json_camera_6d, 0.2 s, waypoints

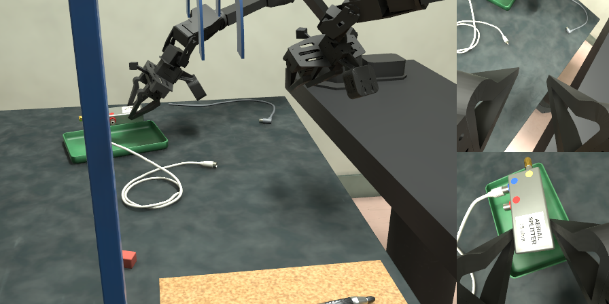R -211 -90 1326, -58 78 23, -24 -43 87, 46. L 133 -121 1092, -33 53 78, 83 -24 51, 40. Camera 541, -1 -91 -42
{"right": {"position": [-0.211, -0.090, 1.326], "rotation": [-0.777, -0.450, -0.441, -0.243, -0.433, 0.868], "gripper": 0.046}, "left": {"position": [0.133, -0.121, 1.092], "rotation": [-0.456, -0.815, 0.356, 0.827, -0.240, 0.508], "gripper": 0.040}}

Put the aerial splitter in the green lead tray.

{"right": {"position": [-0.216, -0.084, 1.329], "rotation": [-0.784, -0.486, -0.386, -0.174, -0.426, 0.888], "gripper": 0.036}, "left": {"position": [0.133, -0.121, 1.092], "rotation": [-0.456, -0.815, 0.357, 0.827, -0.240, 0.508], "gripper": 0.039}}
